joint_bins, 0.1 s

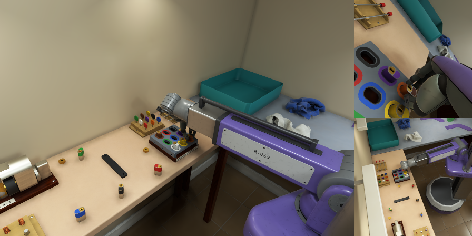R joints -28 88 92 -38 -99 88, 587 153 66, -15 -10 -98, 41 -91 3, 17, tips 15 31 121, 24 63 123, 6 63 122, -7 29 64, -17 31 56. Torso joints 644. Base. Camera -134 577 684, 76 -37 -54, -39 -92 8

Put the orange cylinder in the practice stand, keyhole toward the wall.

124 132 126 127 126 124 78 128 128 128 128 129 128 128 128 128 128 128 132 127 128 131 128 128 128 128
